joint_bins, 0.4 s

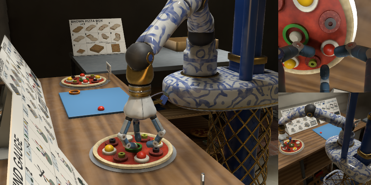R joints -59 59 -23 68 23 58 -49, 465 428 50, 0 0 -100, 13 99 0, 37, tips 0 -27 132, 23 13 133, -23 13 133. Torso joints 521. Base. Camera 743 1281 459, -30 -91 -27, -95 31 -1

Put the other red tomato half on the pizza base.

136 87 117 198 132 104 112 69 128 128 128 128 128 128 128 128 128 128 128 128 128
